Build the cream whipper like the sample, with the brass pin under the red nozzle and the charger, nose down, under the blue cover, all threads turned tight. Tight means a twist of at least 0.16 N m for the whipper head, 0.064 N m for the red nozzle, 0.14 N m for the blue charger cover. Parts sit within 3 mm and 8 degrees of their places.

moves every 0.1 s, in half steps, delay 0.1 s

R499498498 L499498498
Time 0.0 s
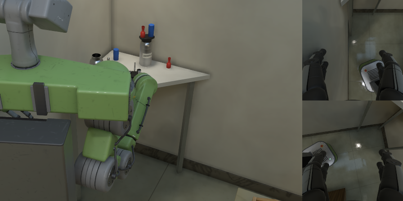C533 R486731561472592528553491584126t518426647i518574647m482574647r482426647e482708478 L371731565518590540591500458126t518574647i518426647m482426647r482574647e378713475

R501494497 L499494498
R501484497e500484500 L499484498e500484500
R499468498e500468500 L501468497e500468500
R499452498e501456502 L501452497e500456500
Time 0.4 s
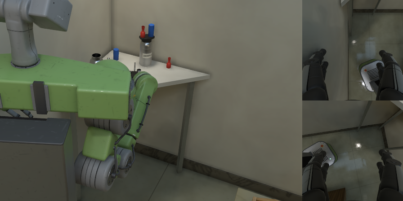C533 R486729561472592528553491584126t518426647i518574647m482574647r482426647e482707478 L371729565518590540591500458126t518574647i518426647m482426647r482574647e378712476

R501446497e501452502 L501446497e499452503
R501444497e501450502 L499444498e499450503
R499448498e500452500 L499448498e499450503
R499452498e500454500 L499452498e500452500
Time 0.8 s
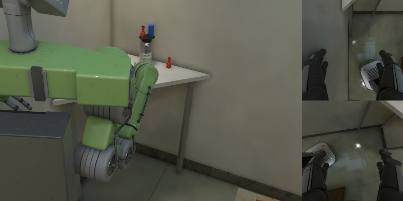C533 R486718561472592528553491584126t518426647i518574647m482574647r482426647e482697478 L371718565518590540591500458126t518574647i518426647m482426647r482574647e378702476

R499456498e500454500 L499456498e500454500
R501456497e499454498 L499454498e500456500
R501454497e500456500 L501454497e500456500
R499460498e500460500 L501460497e501460497
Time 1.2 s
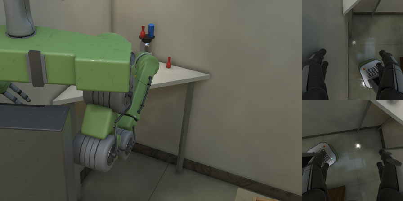C533 R486709561472592528553491584126t518426647i518574647m482574647r482426647e482687478 L371708565518590540591500458126t518574647i518426647m482426647r482574647e378692476

R499472498e498468496 L501474497e500468496
hold
hold
L499498498
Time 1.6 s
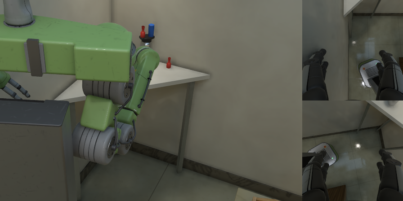C533 R486704561472592528553491584126t518426647i518574647m482574647r482426647e482681478 L371704565518590540591500458126t518574647i518426647m482426647r482574647e378686475

hold
hold
hold
B500498502
B501494505
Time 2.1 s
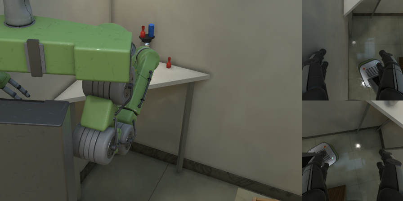C533 R486704561472592528553491584126t518426647i518574647m482574647r482426647e482681478 L371704565518590540591500458126t518574647i518426647m482426647r482574647e378686475

B501489509
B501485512
B502482515
B503478518
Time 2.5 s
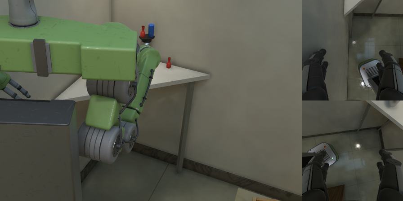C533 R487704563471592527551491586126t518426647i518574647m482574647r482426647e485681479 L372704563518590540592500461126t518574647i518426647m482426647r482574647e381686475

B503474521
B503471524
B504467528
B504464531
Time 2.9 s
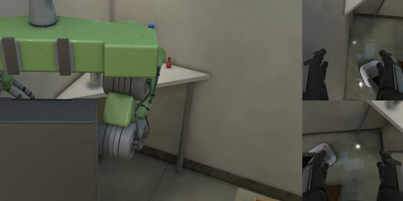C533 R491704568469592525545491589126t518426647i518574647m482574647r482426647e496681485 L377704560514590542595500468126t518574647i518426647m482426647r482574647e393686473

B504460534
B505457535
B506454538
B507451541
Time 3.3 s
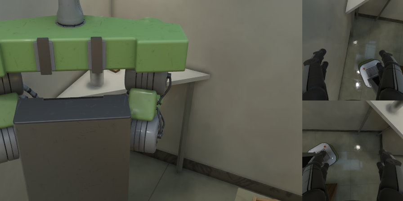C533 R496704574467592522537491593126t518426647i518574647m482574647r482426647e506681491 L382704557511590543597500476126t518574647i518426647m482426647r482574647e404686471

B507448544
B507445546
B507443548
B508440550
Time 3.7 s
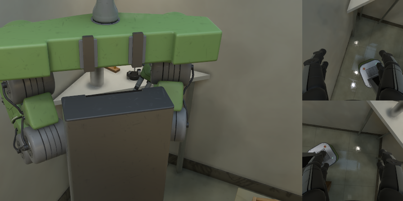C533 R501704585465592517524491597126t518426647i518574647m482574647r482426647e521681504 L390704553505590544599500489126t518574647i518426647m482426647r482574647e422686471

B509438551
B509436553
B509435555
B509433557
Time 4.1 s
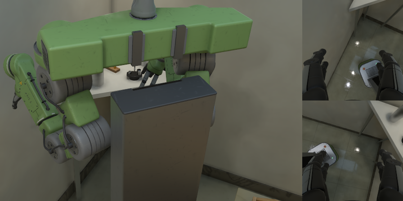C533 R505704598462592512510491599126t518426647i518574647m482574647r482426647e537681520 L401704550498590544600500504126t518574647i518426647m482426647r482574647e444686473

B510432557
B510431558
B510430559
B510429560
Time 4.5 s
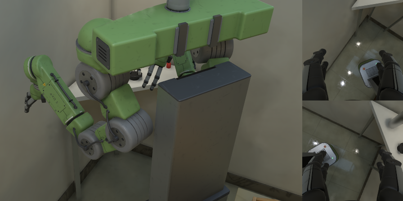C533 R508704613461592506493491599126t518426647i518574647m482574647r482426647e552681541 L413704548491590543598500520126t518574647i518426647m482426647r482574647e468686480

B511428560
B511428560
B510428560
B510428561
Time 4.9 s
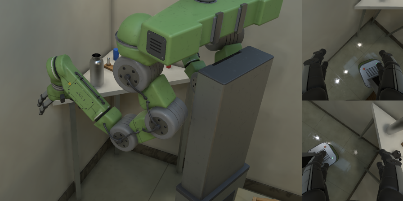C533 R508704629461592499476491597126t518426647i518574647m482574647r482426647e564681566 L426704549484590541593500537126t518574647i518426647m482426647r482574647e492686491

B510428560
B511428560
B510429559
B510431559
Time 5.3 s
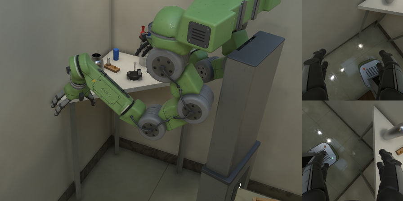C533 R505704645461592492460491591126t518426647i518574647m482574647r482426647e571681592 L438704552477590538585500552126t518574647i518426647m482426647r482574647e513686506

B510432557
B510433556
B509435554
B508437553
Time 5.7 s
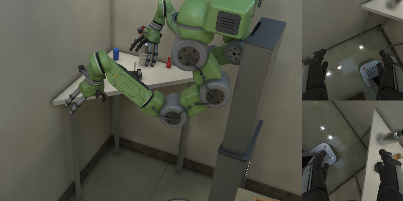C533 R500704659463592486445491583126t518426647i518574647m482574647r482426647e573681618 L449704556471590533576500566126t518574647i518426647m482426647r482574647e531686523

B508439551
B508441550
B508444547
B507446546
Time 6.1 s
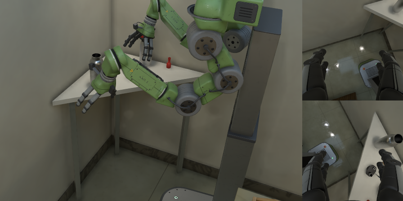C533 R493704672466592480433491573126t518426647i518574647m482574647r482426647e571681647 L459704562466590528564500577126t518574647i518426647m482426647r482574647e547686546

B507448543
B506451541
B506454538
B505458535
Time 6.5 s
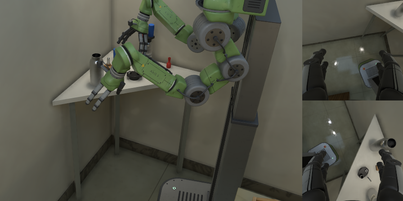C533 R486704680468592476425491566126t518426647i518574647m482574647r482426647e568681661 L465704567463590524555500583126t518574647i518426647m482426647r482574647e553686558

B505461533
B504464530
B504467527
B503471524
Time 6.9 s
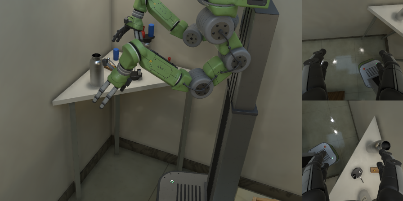C533 R481704686471592473419491559126t518426647i518574647m482574647r482426647e563681675 L469704572461590521547500588126t518574647i518426647m482426647r482574647e558686571

B503475521
B502479518
B502483514
B501487511
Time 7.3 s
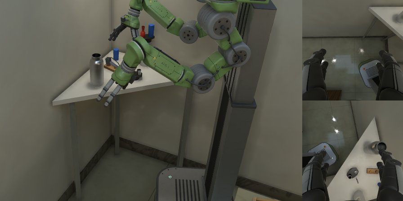C533 R477704690472592472416491554126t518426647i518574647m482574647r482426647e560681685 L472704575460590518542500591126t518574647i518426647m482426647r482574647e561686581

B501491508
B500495505
hold
hold
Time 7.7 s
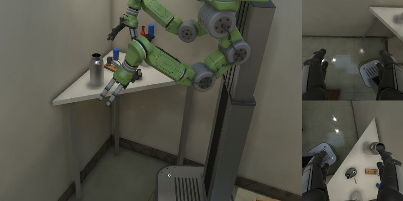C533 R475704691473592471415491552126t518426647i518574647m482574647r482426647e558681688 L473704576460590518540500592126t518574647i518426647m482426647r482574647e562686584

hold
hold
hold
hold
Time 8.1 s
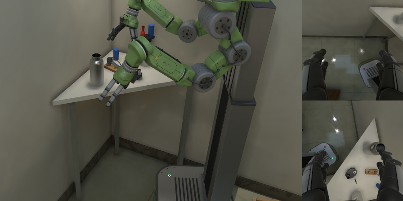C533 R475704690473592471415491552126t518426647i518574647m482574647r482426647e558681688 L473704576460590518540500592126t518574647i518426647m482426647r482574647e562686584

hold
hold
hold
R503508507507482506500t500502500i500499500m500499500r500501500 L494508518494518502500t500498500i500502500m500502500r500498500
R504520516514462513500t500507500i500493500m500493500r500507500 L487520540489540505500t500493500i500507500m500507500r500493500
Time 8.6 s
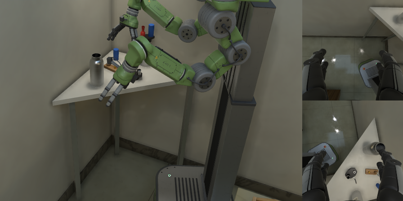C533 R475704691473592471415491552126t518426647i518574647m482574647r482426647e558681688 L473704576460590518540500592126t518574647i518426647m482426647r482574647e562686584

R506534524523442518500t500511500i500489500m500489500r500511500 L477530564484562509500t500488500i500512500m500512500r500488500
R507540527527428523500t500507502i500490503m500490503r500510503 L473536579481576512500t500489500i500511500m500511500r500489500
R509544531531422522500t500498500i500501500m500501500r500499500 L472540588481582517500t500495501i500509502m500509502r500491502
R511542532530420520500t500499499i500498499m500498499r500502499 L475542589483582522500t500504500i500501500m500501500r500499500
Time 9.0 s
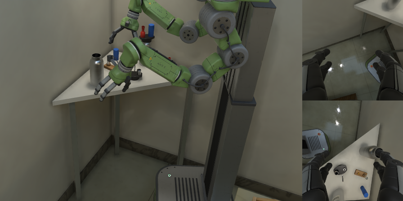C533 R476710695472592474404475515112t518436647i518564647m482564647r482436648e560682688 L469710588463590523572512568109t518563647i518437647m482437647r482563647e559689584

R514540529531418517500i500500498m500500498r500500498 L475540589483582527500t500502499i500501499m500501499r500499499
R516542528530418513500t500504499i500498499m500498499r500502499e512490497 L476540591485582530500t500499499i500500499m500500499r500500499
R502498499500500500500t500508501i500492501m500492501r500508501e497502499 L502498499500500500500t500496500i500501500m500501500r500499500
Rt500519502i500474502m500474502r500526502e493508503 L514482461t500485501i500520501m500520501r500480501
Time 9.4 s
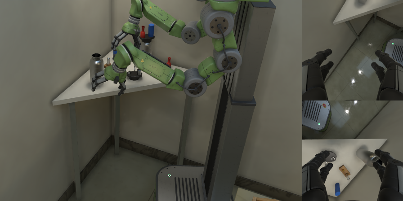C533 R478719701474594478417467455112t518435646i518563647m482563647r482437647e563682687 L463718607465587533594532515107t518563646i518440647m482440647r482560647e556695586

R498482490t500529501i500458499m500458499r500542499 Lt500474501i500536499m500536499r500464499
Rt500527499i500461496m500461496r500539496 Lt500470499i500542496m500542496r500458496
Lt500479498
Rt500477499i500529500m500529500r500471500 Lt500519499i500475500m500475500r500525500
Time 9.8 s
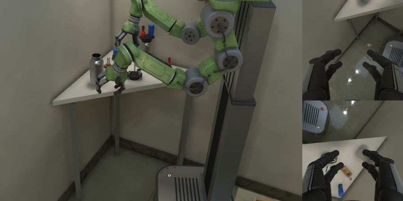C533 R478717700473594477411467469039t518467647i518522646m482522646r482478646e562683687 L464716602465588531592527529042t518534647i518476646m482476646r482524646e556693585

Rt500483499i500529501m500529501r500471501 Lt500518500i500470502m500470502r500530502
Rt500482499i500530500m500530500r500470500 Lt500520500i500468501m500468501r500532501
Rt500490499i500518499m500518499r500482499 Lt500512499i500480499m500480499r500520499
Rt500488500i500515500m500515500r500485500
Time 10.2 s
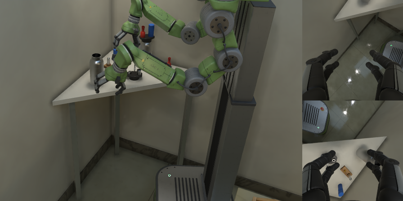C533 R477717700473594477411467469081t518450647i518547647m482547647r482453647e562683687 L464716602465588531592526529082t518551647i518452647m482452647r482548647e556693585

Ri500510500m500510500r500490500
hold
hold
hold
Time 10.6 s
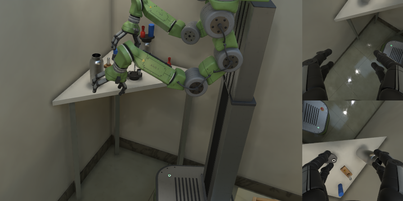C533 R478717700473594477411467469107t518438647i518561647m482561647r482439647e562683687 L464716602465588531592526530104t518560646i518440647m482440647r482560647e556693585

hold
Re498508501
hold
hold
hold
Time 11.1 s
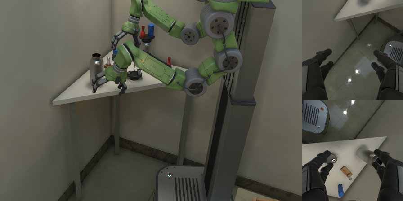C533 R478717700473594477411467469108t518438647i518562647m482562647r482438647e562684687 L464716602465588531592526530104t518560646i518440647m482440647r482560647e556694585

hold
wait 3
R507506506508482503500 L497508519497518508500
R509516511516460506500 L491520541493540514500
R512526519524438510500 L485530567488560523500
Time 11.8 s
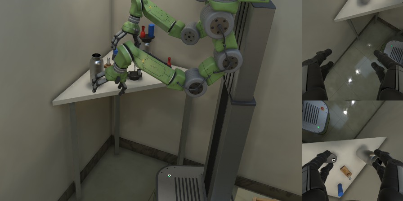C533 R478717700473594478412467465108t518438647i518562647m482562647r482438647e562684687 L464717603464588531592528525104t518560646i518440647m482440647r482560647e556694586

R516532522528424510500 L482538581487574530500
R517536525530416509500 L482542590485580537500
R520538526527414508500 L483544592485580541500
R520538526527414506500 L486542595486578543500
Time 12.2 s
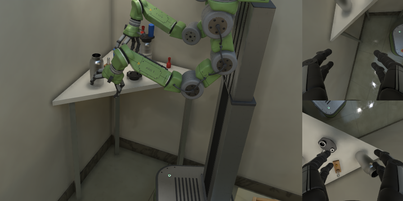C533 R480724705477596483444473422108t518438647i518562647m482562647r482438647e564684687 L460725619465585540586546477104t518560646i518440647m482440647r482560647e554698587

R520540526527414506500 L487542597487576547500
R517540525526414504500 L489544596486574549500
R517540525523412503500 L489546596485572552500
R517538525522412500500 L489544596484570555500
